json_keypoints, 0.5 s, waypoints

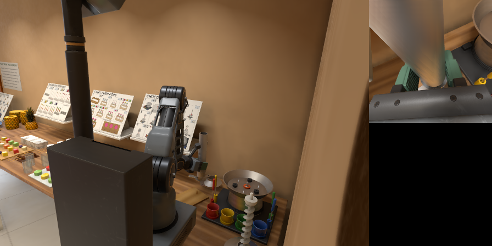R 545 24 180, 86 -38 -34, -41 -91 0, 43. Base. Camera -481 -359 727, 86 42 -28, 44 -90 4
{"arm": {"points": [442.2, 70.7, 221.0, 557.9, 53.2, 179.7, 532.1, -4.2, 179.6]}, "base": [0.0, 0.0, 0.000]}

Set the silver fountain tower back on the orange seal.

{"arm": {"points": [495.9, 7.7, 305.5, 606.6, -29.3, 267.0, 578.6, -74.3, 266.3]}, "base": [0.0, 0.0, 0.001]}
